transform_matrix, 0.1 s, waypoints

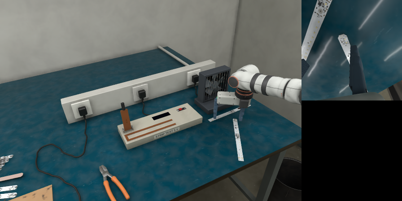R 292 -600 32, 0 0 -100, -96 -27 0, 96. Camera 232 224 637, 44 -71 -55, -87 -48 -7
matrix: 0.270 -0.963 0.003 0.292 -0.963 -0.270 0.003 -0.600 -0.002 -0.003 -1.000 0.032; gripper: 0.096

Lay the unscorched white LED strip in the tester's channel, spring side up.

matrix: 0.270 -0.963 0.003 0.292 -0.963 -0.269 0.003 -0.601 -0.002 -0.004 -1.000 0.032
